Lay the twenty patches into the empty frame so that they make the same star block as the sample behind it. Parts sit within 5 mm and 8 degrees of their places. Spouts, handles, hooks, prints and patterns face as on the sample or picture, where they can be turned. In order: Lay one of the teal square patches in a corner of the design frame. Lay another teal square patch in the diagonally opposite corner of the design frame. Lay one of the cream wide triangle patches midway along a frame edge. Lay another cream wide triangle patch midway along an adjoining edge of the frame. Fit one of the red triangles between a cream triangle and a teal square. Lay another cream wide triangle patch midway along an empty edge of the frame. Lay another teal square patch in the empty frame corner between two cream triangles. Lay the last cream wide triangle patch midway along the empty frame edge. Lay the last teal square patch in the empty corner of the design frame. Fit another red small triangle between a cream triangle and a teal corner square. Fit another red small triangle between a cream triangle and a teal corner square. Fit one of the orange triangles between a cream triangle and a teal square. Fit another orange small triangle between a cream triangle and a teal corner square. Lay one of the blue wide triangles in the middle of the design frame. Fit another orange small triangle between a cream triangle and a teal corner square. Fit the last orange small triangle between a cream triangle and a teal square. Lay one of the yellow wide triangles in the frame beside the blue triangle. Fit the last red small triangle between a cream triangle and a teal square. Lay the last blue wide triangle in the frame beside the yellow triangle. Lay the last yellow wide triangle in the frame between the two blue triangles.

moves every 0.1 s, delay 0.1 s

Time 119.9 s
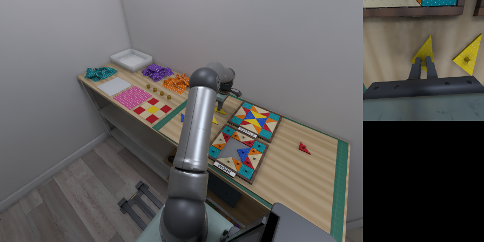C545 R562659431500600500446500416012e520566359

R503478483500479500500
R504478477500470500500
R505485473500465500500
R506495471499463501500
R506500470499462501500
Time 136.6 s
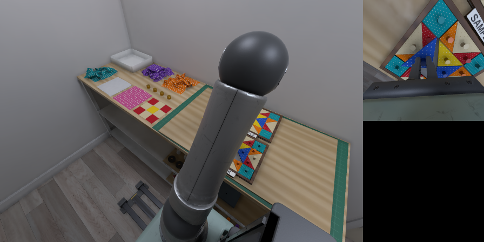C545 R560651365500600500598500521012e529528311

R507512495500494499500
R502512498
R500509499
hold
hold
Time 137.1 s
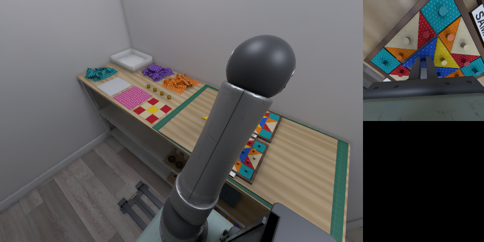C545 R563656363500600500595500530012e532530311

R500500500
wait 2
R500501501
R500503501
R501504501
R500505501
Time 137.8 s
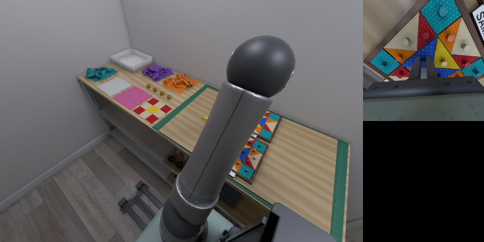C545 R563657363500600500595500530012e533530312

R499505501
R498504501
R499502500
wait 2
R500501500500500501518
hold
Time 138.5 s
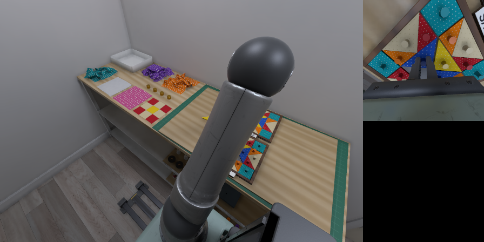C545 R563659363500600500595500530012e534531313

R500501500500500500500
hold
hold
hold
R498491506
